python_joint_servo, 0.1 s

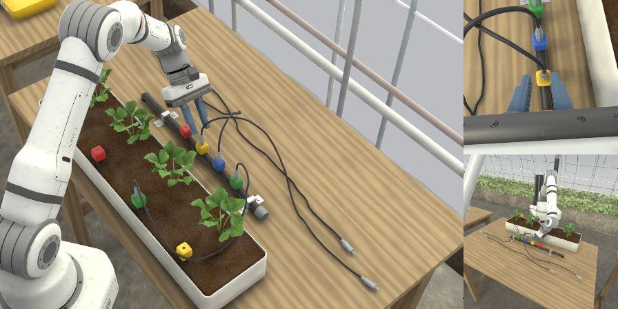R joints 8 48 88 -31 69 139, 572 -182 96, -40 -44 -81, -77 64 4, 25. Torso joints 511. Base. Camera -438 -504 1252, 62 15 -77, 24 -97 1
arm.servo_j([0.141, 0.845, 1.536, -0.547, 1.212, 2.427])
arm.gripper.move(0.025)
torso.move(0.511)
base.move(0.000, 0.000, 0.000)

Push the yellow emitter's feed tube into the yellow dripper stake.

arm.servo_j([0.153, 0.801, 1.510, -0.586, 1.275, 2.163])
